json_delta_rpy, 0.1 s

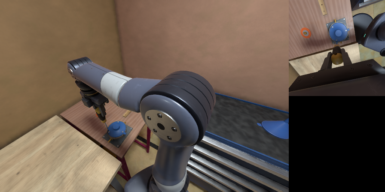R 403 189 239, 1 0 -100, -79 -61 -1, 31. Base. Camera 19 121 612, 71 -30 -64, -39 -92 0

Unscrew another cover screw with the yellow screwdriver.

{"arm": {"rotation": {"roll": 0.3, "pitch": -0.2, "yaw": -12.4}, "grip": 0.19}}
